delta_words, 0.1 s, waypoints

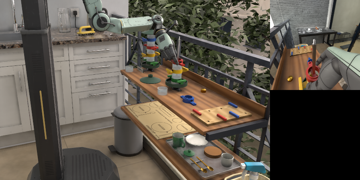R 237 399 1512, 53 84 -12, -22 0 -98, 41, tips 19 15 149, 19 98 150, 8 53 89, -13 48 79. Base. Camera 570, 0 36 93, 100 -1 0

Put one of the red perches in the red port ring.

R left 4 up 7 away 1 tipaway 0 open 1t500499500i500501500m500500501r500500501 B500500500
